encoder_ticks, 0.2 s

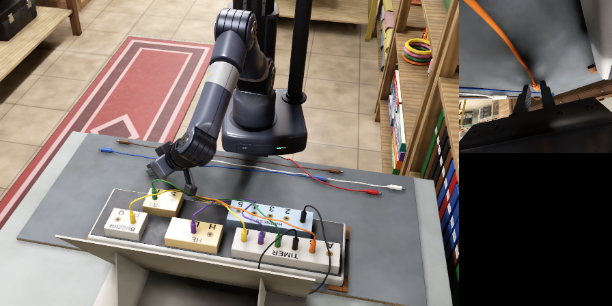R joints 17 47 62 -40 93 -59, 483 -280 150, -48 -53 -70, 74 -67 0, 22. Torso joints 297. Base. Camera 1468 -109 1022, -77 2 -64, 2 100 1
2243,2585,2755,1591,3106,1376,22,297,0,0,2048

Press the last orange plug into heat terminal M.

2245,2588,2754,1593,3108,1376,0,296,0,0,2048
